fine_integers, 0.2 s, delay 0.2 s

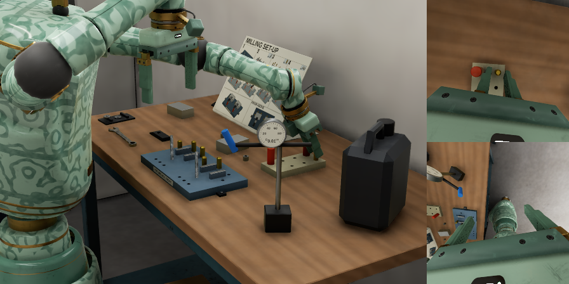R 397 -334 333, -1 0 -100, -61 -79 0, 110. L 725 88 47, 40 19 -90, 42 -91 0, 27. Base. Camera 525 -1628 716, -3 93 -35, 100 3 -1
39663,-33375,33285,-29740,10057,124,11000,72499,8754,4675,-28974,-6311,-6742,2716,0,0,0

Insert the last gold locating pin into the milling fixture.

39661,-33376,33281,-29739,10057,126,11000,72647,8754,3989,-28977,-6302,-6781,2716,-6,6,-1
